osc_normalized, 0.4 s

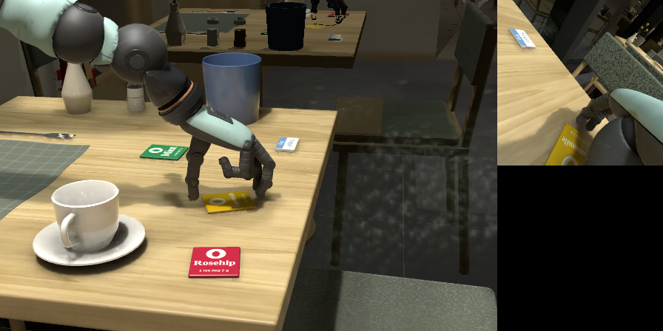R 451 129 772, 0 0 -100, 91 41 0, 80, tips 15 -1 124, 25 95 126, 5 94 125, -11 40 66, -27 37 59. Camera 671 -748 1170, -19 91 -37, 98 20 -1

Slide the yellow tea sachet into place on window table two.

[0.000, 0.001, -0.045, 0.000, 0.000, 0.000, -0.31, 0.001, 0.029, 0.000, -0.006, -0.060, 0.000, 0.000, -0.042, 0.000, 0.000, 0.000, 0.000, 0.000, 0.000, 0.000]
